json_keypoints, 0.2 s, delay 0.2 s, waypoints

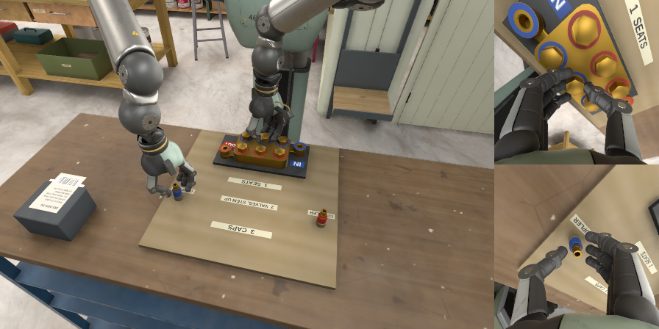R 596 -160 61, -9 7 -99, -78 62 11, 29, tips 0 -24 145, 23 22 146, 0 22 147, -23 21 146. L 367 22 75, 1 -2 -100, 76 -64 2, 23, tips 0 19 144, 23 -15 145, 0 -22 147, -23 -15 145. Base. Camera 1013 140 618, -68 -18 -71, -24 97 -2
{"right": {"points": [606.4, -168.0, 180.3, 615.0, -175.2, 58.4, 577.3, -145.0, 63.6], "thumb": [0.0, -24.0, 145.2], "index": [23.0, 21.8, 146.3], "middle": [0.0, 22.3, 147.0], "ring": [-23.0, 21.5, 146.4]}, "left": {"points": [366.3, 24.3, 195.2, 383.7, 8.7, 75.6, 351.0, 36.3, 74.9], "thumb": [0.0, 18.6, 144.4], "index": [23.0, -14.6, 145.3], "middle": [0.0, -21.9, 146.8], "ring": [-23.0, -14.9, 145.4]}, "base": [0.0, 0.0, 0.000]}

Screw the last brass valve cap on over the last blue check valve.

{"right": {"points": [605.7, -166.5, 180.5, 614.6, -174.6, 58.6, 577.0, -143.5, 63.6], "thumb": [0.0, -24.1, 145.2], "index": [23.0, 22.0, 146.3], "middle": [0.0, 22.0, 146.9], "ring": [-23.0, 20.9, 146.6]}, "left": {"points": [364.9, 24.6, 195.2, 371.3, 10.1, 75.5, 360.8, 35.9, 75.0], "thumb": [0.0, 12.1, 141.7], "index": [23.0, -15.7, 145.2], "middle": [0.0, -14.2, 144.9], "ring": [-23.0, -15.9, 145.3]}, "base": [0.5, -0.9, -0.001]}
